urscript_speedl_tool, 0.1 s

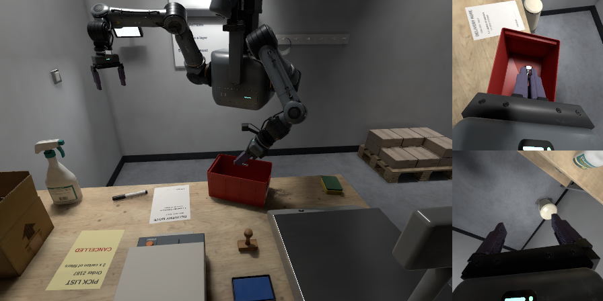R -499 265 1057, 0 100 -1, -71 -1 -71, 94. L 54 505 815, -61 77 19, 30 0 95, 9. Camera 657, 0 49 87, 100 0 0

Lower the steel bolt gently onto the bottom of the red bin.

speedl(in_tool([0.001, 0.000, 0.000, 0.00, 0.00, 0.00]), a=5) # right
rq_move(0) # right
speedl(in_tool([-0.083, 0.003, 0.111, 0.00, 0.02, 0.03]), a=5) # left
rq_move(255) # left
